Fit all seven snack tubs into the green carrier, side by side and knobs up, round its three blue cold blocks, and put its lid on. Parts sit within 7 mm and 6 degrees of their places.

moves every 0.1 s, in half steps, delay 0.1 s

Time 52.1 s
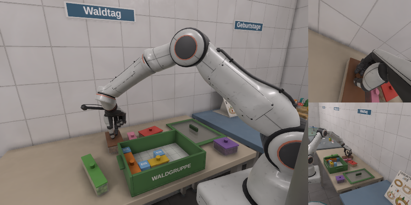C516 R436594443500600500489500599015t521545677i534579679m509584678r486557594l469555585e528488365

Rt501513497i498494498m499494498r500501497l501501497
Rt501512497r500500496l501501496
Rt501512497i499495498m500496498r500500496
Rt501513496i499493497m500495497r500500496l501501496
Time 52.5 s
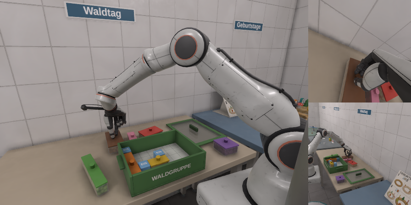C516 R436594442500600500489500599012t521547676i533579678m509582678r486557590l470556581e528488365

Rt502515496i499492497m500494497r500500496
Rr500501496l501501497
Rt502516495r500501496l500501497
Rr500501496l500501497
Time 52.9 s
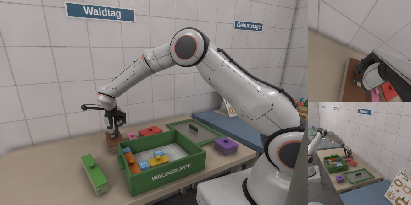C516 R436594443500600500489500599011t521548676i534578678m509581677r486558585l470558577e528488365

R502496499t502516495i498492497m500493497r499501496l500501497
R502482499t502516495r499501497l500501497
R504464498t502517495i497491497r499501497
R507434497501496502500t502518494i497491496m499492496r500502498l500501499
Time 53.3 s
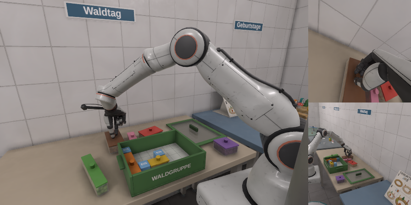C516 R436592443500600500489500599011t521548676i534578678m509582677r486559581l469559573e529487365

R515412494500490500500t502520494i497489496m499491496
R533406491500480500500t502521493r500502499
R550414486500470500500
R560436482500466500500
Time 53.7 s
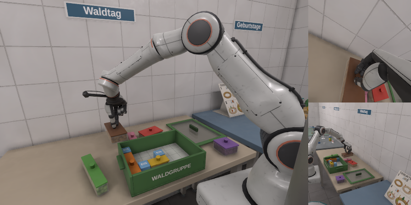C516 R442574441500600501475499597010t521549676i533579678m509582677r486561579l469560572e540476361

R563456480498464501500
R561476481498462501500
R562482483498462501500
R561490481498464501500
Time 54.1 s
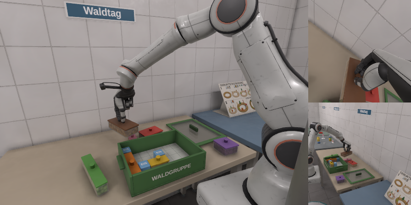C516 R455568437500600501449499586010t521549676i533578678m509582677r486561579l469560572e556467355

R563494480497464499500
R560496482497466499500
R556494483498466501500
R554496484498468501500
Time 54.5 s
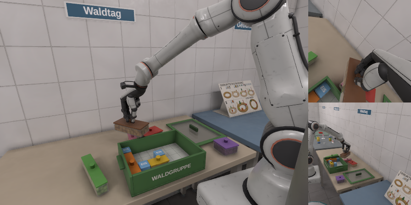C516 R468568433500600501428500570010t521549676i533578678m509582677r486561579l469560572e566462351

R554496484498468501500
R554496484498468501500
R554496484498468501500
R556496483497466499500
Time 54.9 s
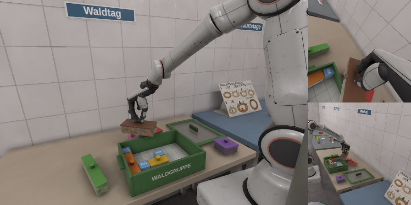C516 R479568430500600501414499551010t521549676i533578678m509582677r486561579l469560572e573461348

R560496482497464499500
R560496482498464501500
R561496481496462502500
R561496481496462500500
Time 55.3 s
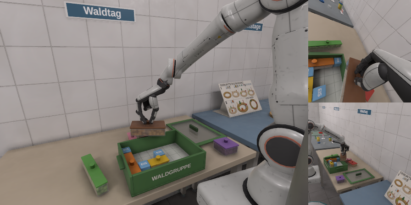C516 R492568426500600502403499525010t521549676i533578678m509582677r486561579l469560572e578460345

R561496481497462499500
R559496480497464499500
R553496482496468500500
R546498485496472500500
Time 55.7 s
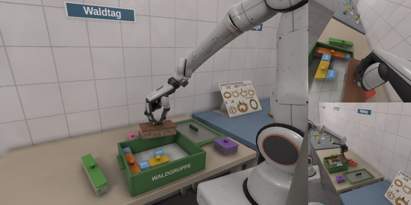C516 R504568423499600502400499499010t521549676i533578678m509582677r486561579l469560572e580459344

R535498490497478497500
R525498492497486497500
hold
R504496498497498499500
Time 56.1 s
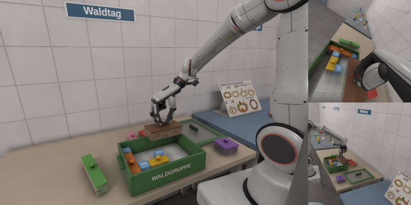C516 R509568421499600501401499488010t521549676i533578678m509582678r486561579l469560572e580460345

hold
R502496499
hold
hold
R504498498
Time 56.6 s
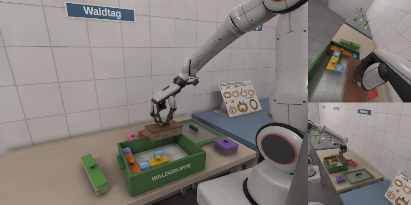C516 R509568421500600500401500488010t521549676i533578678m509582677r486561579l469560572e580460346

hold
hold
hold
R501500497502502499500
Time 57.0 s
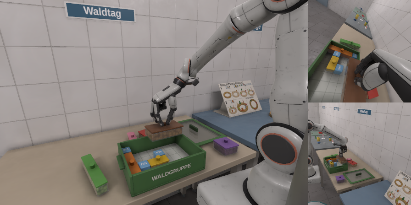C516 R509568421500600500401500488010t521549676i533578678m509582677r486561579l469560572e580460346

R503506497503506497500
R503510497503508497500
R504512498504508498500
R504518498
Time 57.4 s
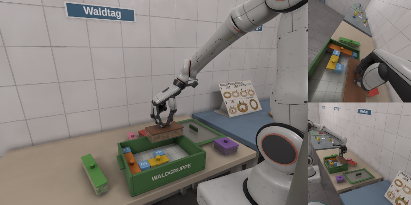C516 R510571421502600502400502493010t521549676i533578678m509582677r486561579l469560572e581459344

R503526497502502499500
R502530499
R501530502
R501528502
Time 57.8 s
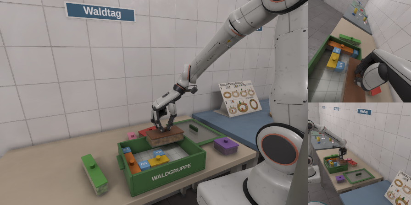C516 R510578421503600502400503494010t521549676i533578678m509582678r486561579l469560572e579460347

R503528501
R504530498
R504534500
R504536500
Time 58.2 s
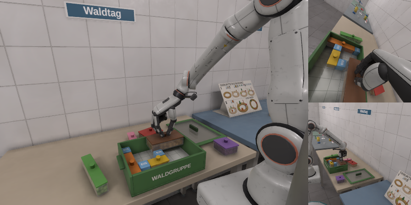C516 R510585421503600502400503494010t521549676i533578678m509582678r486561579l469560572e577461351

R505534502
R504530500
R504522498
hold
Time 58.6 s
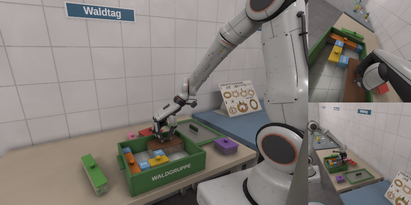C516 R510593422503600502400503494010t521549676i533578678m509582678r486561579l469560572e575462356

R502498499
R502498499
hold
R502500499t502515495i499492497m500493497
Rt501505499i500497499m500497499
R502498499t500499500i500501500m500501500
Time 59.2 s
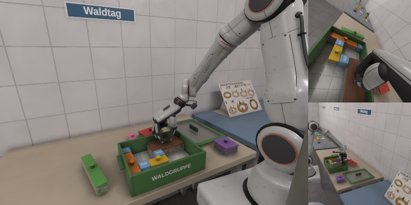C516 R510593422502600503400502494012t521547676i534579678m509583678r486561579l469560572e575462356

Rt500499500i499502500
Rt500499500i499502500m500502500
R502496499t500498500i500502500m500502500
R502494499t500495500i500507500m500506500r500499502l500499502
R502482499t501492500i500515500m500509500r500496504l499500504
R500468500t501495500i500511500m500507500r500498508l500498505
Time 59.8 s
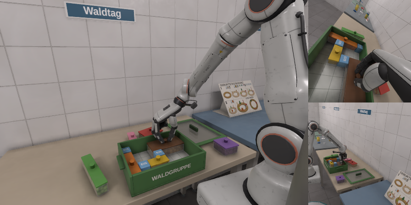C516 R510592422502600503400503494022t520543676i533585678m509588678r486560581l469559574e576462355

R496454510t501499500i500505500r500499506l502497508
R487448527498498501500r500500504l502497505
R473460555498496501500i500499500r500500503l501498504
R460480580498496501500r500500503l500500503
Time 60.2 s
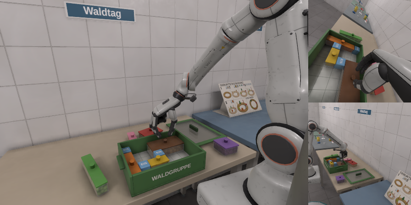C516 R508582426502600502400502493032t521540676i533593678m509593678r486557588l470556581e576462355

R453494589498496501500r500500503l500500503
R454498588499494503500r500500503
R455502590499494503500r500500503
R458508587499496503500
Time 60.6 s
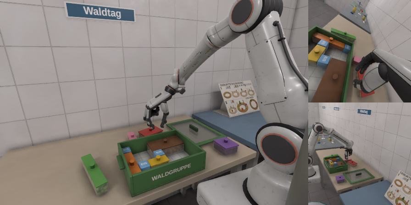C516 R498581445502600500401502489032t521540676i533593678m509593678r486557592l469556585e567470373

R462518576502498504500
R470526558502498504500
R482528534
R493524514
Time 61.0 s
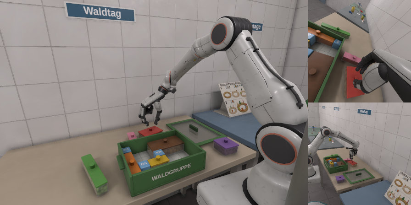C516 R490585460501600499401501486032t521540676i533593678m509593678r486557594l470556585e562479386

R501514502
hold
hold
hold
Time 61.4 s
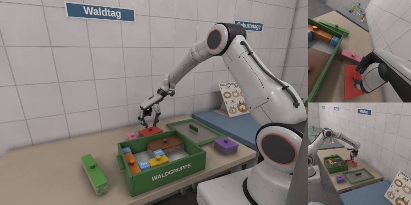C516 R489588461500600500401500487032t521540676i533593678m509593678r486557594l470556585e561480386

hold
hold
R502496499
hold
hold
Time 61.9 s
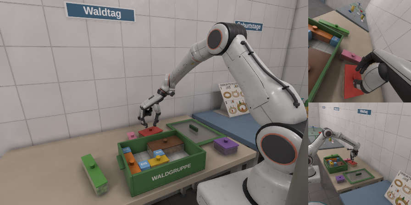C516 R489588461500600500401500487032t521540676i533593678m509593678r486557594l470556585e561480386

hold
R502508499t500504500i500494500m500495500
R504518500
R504526498t500504500i500494500m500495500
R502524499t500504500i500494500m500495500
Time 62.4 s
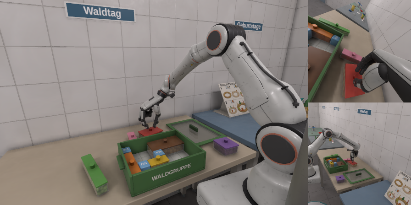C516 R490592461500600500401500487022t522544676i534587678m509588678r486557594l470556585e561481388

R501518497i500494500m500495500
R502508499t500504500i500494500m500495500
R502502499t500504500i500498499m500495500
Rt499500500i500498499m500499500
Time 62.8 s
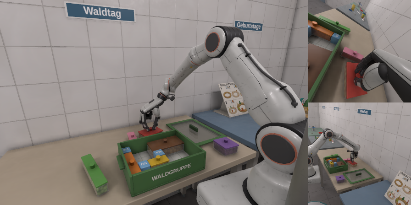C516 R489594461500600500401500487013t522548677i534582678m509582679r486557594l470556585e560482388

Rt500508498i499494498m500497498r500500498l501500498
Rt501516495i498490497m499493496r500500496l501500496
R504498498i498491497r500500496
Ri498491497m500493497r500500496l501501496
Rr500500496l501501496
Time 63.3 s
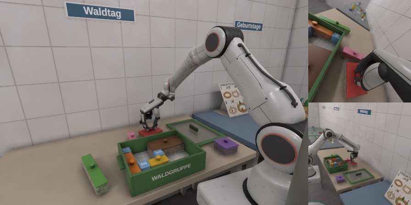C516 R490595461500600500401500487011t521549676i534581678m508582677r486557590l470556581e561482388

Rr500500496
Rr499501496l500501497
Rr499501496l500501497
hold
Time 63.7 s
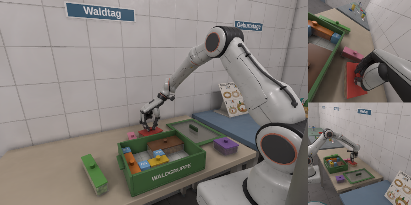C516 R490595461500600500401500487011t521549676i534580678m509582677r486558585l470558576e561482388

Rr500501497l500501497
R502494499
R502482499
R501462497t502515495r500502498l500501499
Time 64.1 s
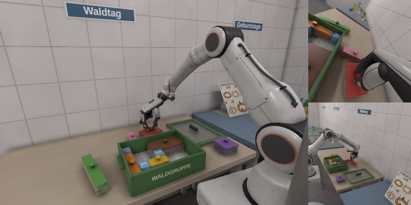C516 R490594461500600500401500487011t521549676i534580678m509582677r486559581l469559573e561482388

R501434493500504500500t503517495i498490497m499492497
R501412487500510500500t503519493i498489496m499491496r499502499
R498406475500522500500t503521493i497488496m499490496
R497418462500532500500
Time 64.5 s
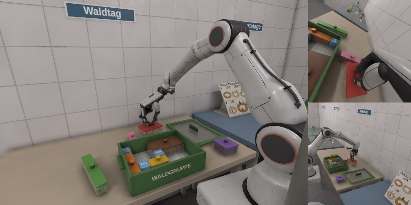C516 R489580460500600500400500492010t522549676i534580678m508581677r486560580l469560572e564474379

R496442454500536500500
R496462454500538500500t502521493i498487495
R497480456500538500500
R497488456500536500500
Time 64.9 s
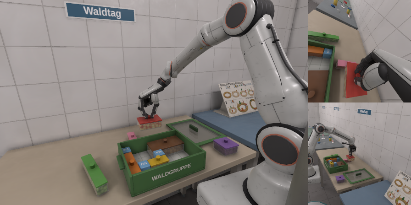C516 R488569450500600500402500520010t522549676i534580678m508581678r485561580l469560572e569465363

R498492453499536498500
R498494453501538497500
R497496456502538499500
R498496458500536500500
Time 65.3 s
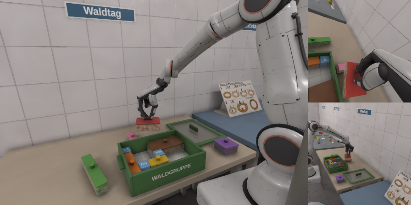C516 R487569441500600500412500547009t522549676i535579678m508581678r485561580l469560572e573461351

R499496461500534500500
R498496464502530499500
R497496467499528498500
R497496467499528498500
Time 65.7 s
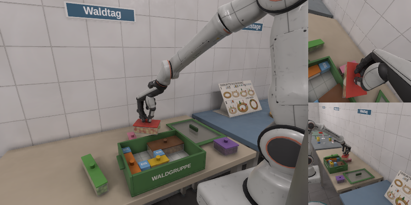C516 R486569432500600500426500567009t522549676i535579678m508581678r485561580l469560572e577460344

R500496468500528500500
R499496466500528500500
R498498464499530498500
R496496465499532498500
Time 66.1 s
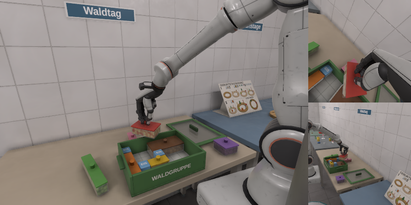C516 R486569425500600500441500581009t522549676i535579678m508581678r485561580l469560572e579459340

R497496462500536500500
R498498458502538499500
R497496456502538499500
R497496456499538498500
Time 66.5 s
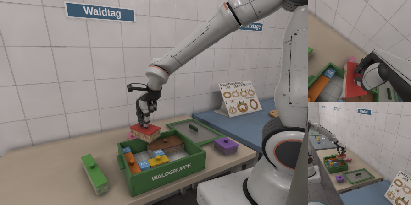C516 R484569417499600501465499594009t522549676i535579678m508581678r485561580l469560572e580459338

R497498456499540498500
R498498458499538498500
R496498460497534499500
R499498466497530499500
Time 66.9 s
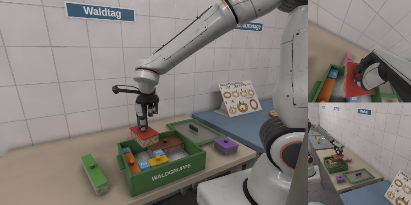C516 R483568408499600501493499600009t522549676i535579678m508581678r485561580l469560572e576459338

R500498474497524499500
R501500482499516498500
R502500490
R503498497497502499500
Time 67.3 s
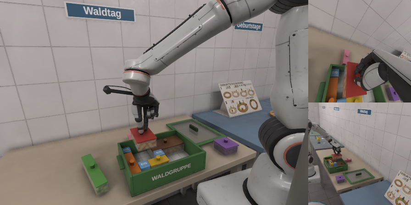C516 R483569402500600501508499600009t522549676i535579678m508581678r485561580l469560572e573460338

hold
hold
hold
hold
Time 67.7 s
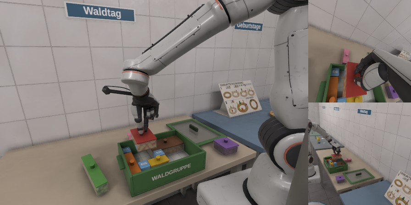C516 R483568402500600500508500600009t522549676i535579678m508581678r485561580l469560572e573460338

hold
R503498501
hold
hold
hold
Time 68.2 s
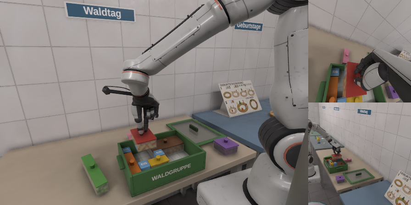C516 R483569402500600500508500600009t522549676i535579678m508581678r485561580l469560572e573460338

R499502498499498503500
R497506499499496503500
R497510499499494503500
R497514499497494503500
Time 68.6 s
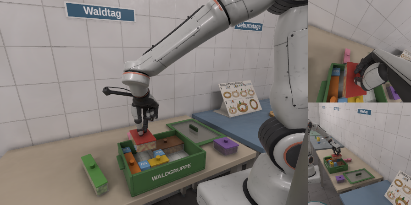C516 R482570402499600499505501600009t522549676i535579678m508581678r485561580l469560572e573460338

R500522500
R503528501
R501530502
R501528502
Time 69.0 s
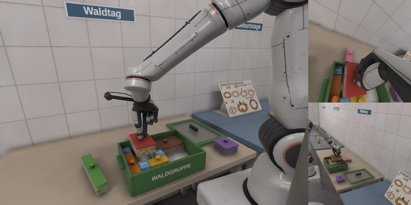C516 R482577402498600498504502600009t522549676i535579678m508581678r485561580l469560572e571460340

R503526501
R504528500
R502530499
R502532499
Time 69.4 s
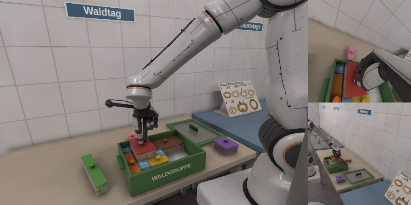C516 R482584403498600498504502600009t522549676i535579678m508581678r485561580l469560572e567461341

R502534499
R502532499
R502526499
R504518498
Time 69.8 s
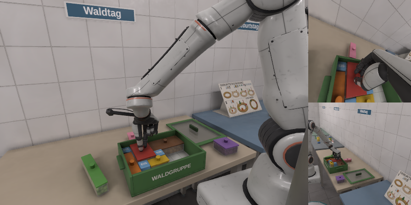C516 R481591403498600498504502600009t522549676i535579678m508581678r485561580l469560572e562462343

R504510498
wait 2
Rt501516495i497491497m500493497
R503496501t500506499i499497499m500498499
Rt500499500i500501500m500501500
Rt500499500m500501500
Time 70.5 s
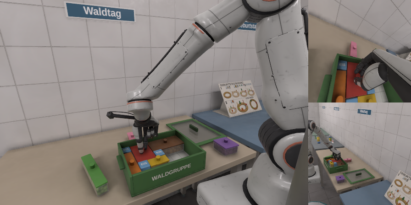C516 R482592403498600498504502600013t522547677i535581678m508582678r485561580l469560572e562462343

R502496499t500499500i500502500m500502500
R502494499t500498500i500502500m500502500
R502482499t500495500i500507500m500506500r500499502l500499502
R501470502500498500500t500492500i500511500m500509500r500498506l500500504
R492456518500492500500t500495500i499509500r500499505l500498505
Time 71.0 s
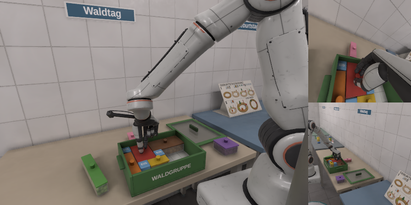C516 R481590403498600498504502600022t522543677i535586678m508587678r486560581l468559574e564462342

R484452539500484500500m501504500r500498509l502497508
R474462563502474499500l502497505
R465478577502468499500r500499506l501498504
R462490585502466499500l500500503
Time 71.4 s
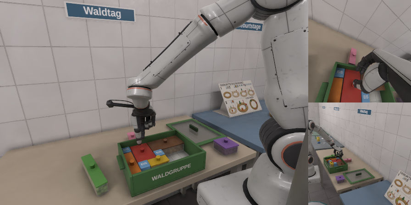C516 R477582412499600499489501599032t521540677i534593678m509593678r486557591l470556582e564462345

R464496584503466501500r500500502
R466502584503466501500l501500501
R465506582503466501500
R468516574503468503500
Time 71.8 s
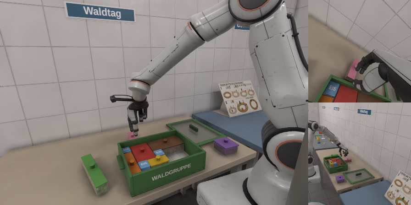C516 R468581431501600499464502593032t521540677i534593678m509593678r486557593l470556584e558466354

R473524561503474503500
R485528537502486504500
R495524515502494504500
R503514501
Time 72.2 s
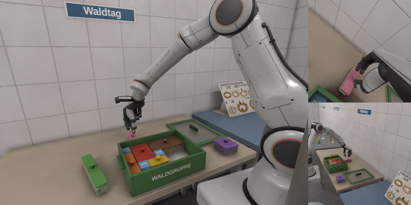C516 R463587442501600499450501586032t522540677i534593678m509593678r486557593l470556584e553469361

hold
hold
hold
hold
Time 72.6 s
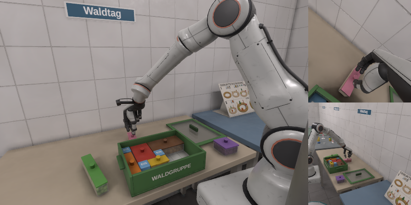C516 R463588442500600500449500586032t522540677i534593678m509593678r486557593l470555584e553469361

R502498499
hold
R502496499
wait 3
R504508498t500505500i500494500m500495500
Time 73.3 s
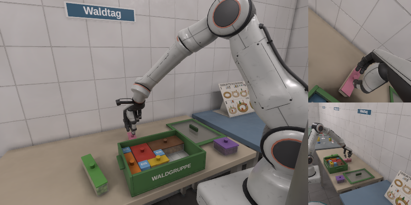C516 R463588442500600500449500586032t522540677i534593678m509593678r486557593l470556584e553469361

R506518498
R506526500t500505500i500494500m500495500
R504526500t500504500i500494500m500495500
R504520498t500504500i500494500m500495500
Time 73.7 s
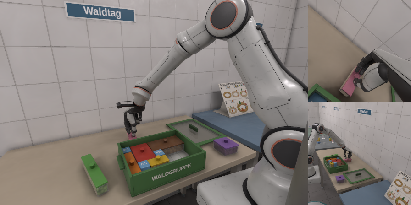C516 R464593442500600500450500586019t522546677i534585678m509586678r486557593l470555584e551471362

R501508497t500504500i500494500m500495500
Rt500504500i500499500m500495500
R504500498t500505499i499497499m500498499
Rt501513496i498493497m499495497r500501497l500501497
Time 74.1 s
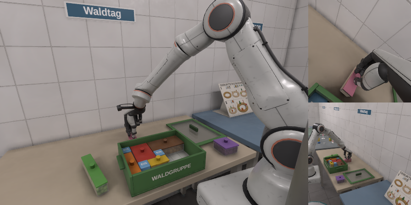C516 R463594442500600500449500586013t522548677i534582679m509582679r486557593l470555584e551471363

Rt502521492i498489496m499491495r500500496l501500496
Rt502521492i498489496r500500496l501501496
Rt502522493i498488496m500490496r500500496l501501496
Rt502521493r500501496
